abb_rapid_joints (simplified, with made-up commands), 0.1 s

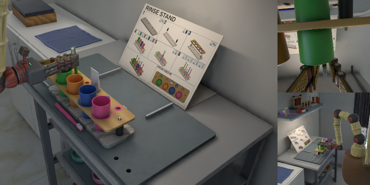R joints 47 25 51 116 153 101 -4, 480 -296 992, 94 -34 -1, 34 94 4, 22. Torso joints 262. Base. Camera -259 -968 1519, 73 39 -56, 49 -87 5
MoveAbsJ [47.0,25.0,51.2,116.3,152.6,100.7,-3.6], v10, fine, tool0;
g_MoveTo 22.0;
Set_torso [262.0];
Set_base [0.0,0.0,0.0];

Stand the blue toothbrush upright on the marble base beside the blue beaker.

MoveAbsJ [49.3,22.4,51.6,119.2,149.6,101.2,-5.0], v150, fine, tool0;
Set_base [0.0,0.2,0.0];
